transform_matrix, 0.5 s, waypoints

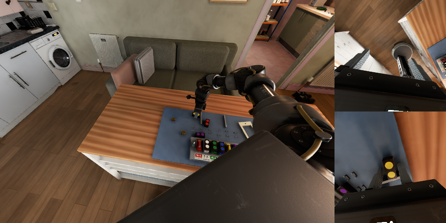R 518 -502 30, 0 0 -100, 68 -74 0, 40. L 463 432 568, 0 0 -100, 0 -100 0, 110. Base. Head -29 50. Camera 118 -37 739, 57 -31 -76, -48 -88 0
right matrix: 0.736 0.677 0.004 0.518 0.677 -0.736 0.003 -0.502 0.005 0.000 -1.000 0.030; gripper: 0.040
left matrix: 1.000 0.000 0.000 0.463 0.000 -1.000 0.000 0.432 0.000 0.000 -1.000 0.568; gripper: 0.110
base: 0.000 0.000 0.000
head: -0.499 0.870

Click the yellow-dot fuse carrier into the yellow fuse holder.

right matrix: 0.739 0.674 0.001 0.518 0.674 -0.739 0.000 -0.502 0.001 0.001 -1.000 0.029; gripper: 0.000
